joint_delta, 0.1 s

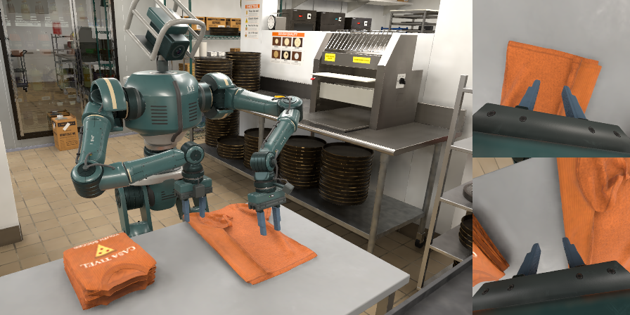R joints 57 26 -76 115 -121 100 82, 359 -54 111, 5 0 -100, -1 100 0, 44. L joints 88 26 -110 86 75 -63 67, 540 112 100, 24 1 -97, 1 -100 0, 44. Torso joints 452. Base. Camera 1329 -556 675, -78 53 -32, 56 83 2

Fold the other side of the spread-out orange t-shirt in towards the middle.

R482514495528506503515500 L477439511399500519468500 T504 B500500500
